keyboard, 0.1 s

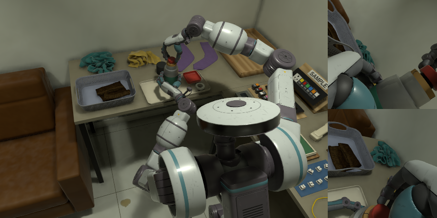R 61 850 1193, 0 100 1, -89 0 46, 37, tips 22 28 153, 30 85 155, 6 85 154. L 62 971 1181, 13 0 99, 99 2 -13, 78, tips 26 -10 154, 31 -109 155, 6 -108 154. Base. Camera 1890, 1 73 68, 100 -2 0

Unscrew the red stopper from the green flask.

R> q9 x15 L> x14
